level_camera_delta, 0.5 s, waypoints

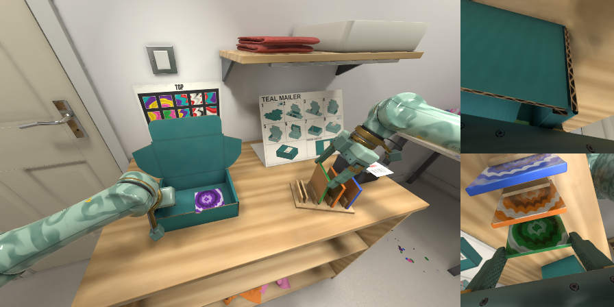R 293 323 349, -41 91 5, -12 0 -99, 95. L -218 424 310, -12 85 52, -97 0 -23, 9. Base. Head -15 36. Camera 445, 0 59 81, 100 0 0

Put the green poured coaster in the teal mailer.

R440440499500523500497 L499504500502500500499
